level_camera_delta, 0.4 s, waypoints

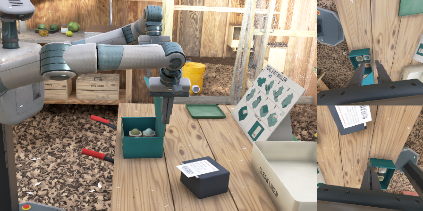R 47 487 1227, -3 94 34, -100 1 -10, 2. L 4 413 1524, 7 94 -34, 99 -2 15, 40. Base. Camera 1510, 2 33 94, 100 -5 0

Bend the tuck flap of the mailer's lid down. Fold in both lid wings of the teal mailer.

R500500501500500500498 L505525517500500501500 B500500500
